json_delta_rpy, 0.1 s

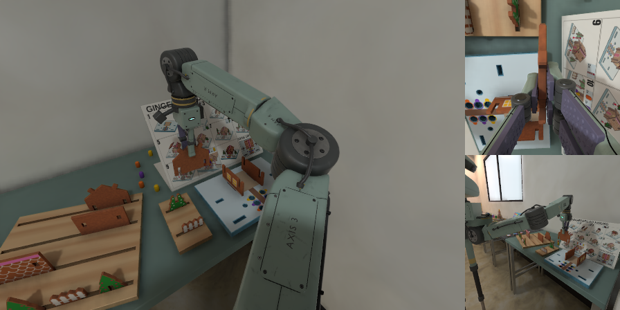R 799 -19 178, 0 1 -100, 95 31 0, 7. Base. Camera 242 -20 540, 80 -19 -57, -23 -97 0

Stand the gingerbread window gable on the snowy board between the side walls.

{"arm": {"position": {"x": 5.6, "y": -23.9, "z": 2.5}, "rotation": {"roll": -0.1, "pitch": 0.1, "yaw": 0.7}, "grip": 0.00}}
